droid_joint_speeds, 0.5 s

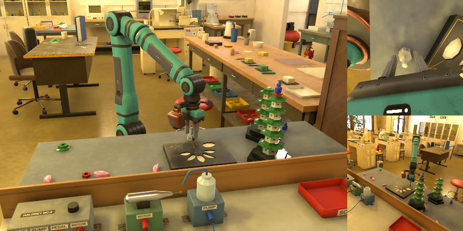R joints -42 -9 127 0 62 93, 402 308 31, 0 -1 -100, 78 63 -1, 45. Camera 1660 185 619, -93 3 -37, 4 100 0

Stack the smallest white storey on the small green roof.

[0.00, 0.00, 0.02, 0.00, -0.03, 0.00, 0.81]
